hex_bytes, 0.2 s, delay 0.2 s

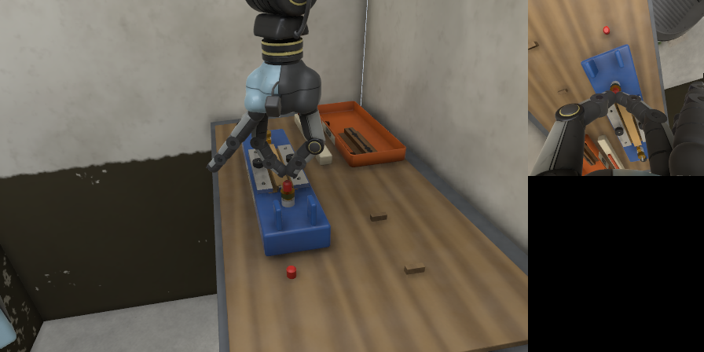R 15 301 549, -2 100 0, -97 -2 24, 0, tips 0 -12 175, 30 118 163, 0 7 178, -30 115 165. Camera 455, -4 50 86, 100 7 0

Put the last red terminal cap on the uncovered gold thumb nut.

A4578D8798117F7830D2D8008008008008177E0800800800800800800
